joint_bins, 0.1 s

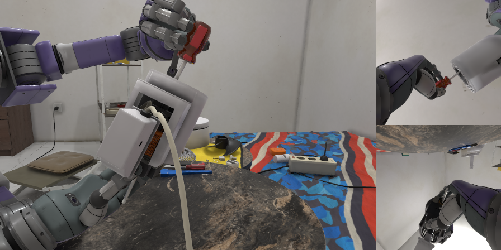R joints 83 1 -27 68 -52 52 -48, 702 109 241, 55 46 70, -41 88 -26, 75, tips 23 4 124, 21 95 125, 5 94 125, -13 93 122. L joints 163 60 -112 93 10 22 26, 737 168 406, 92 -30 -25, 22 93 -31, 19, tips 17 -30 124, 24 -64 125, 6 -63 124, -10 -43 55. Torso joints 52. Camera 960 -124 375, -60 77 -23, 79 62 2

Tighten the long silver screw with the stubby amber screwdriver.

128 128 128 128 128 128 128 161 128 128 128 128 128 128 128 128 128 128 128 128 137 126 118 132 124 120 138 11 128 128 128 128 128 128 128 128 128 128 128 128 128
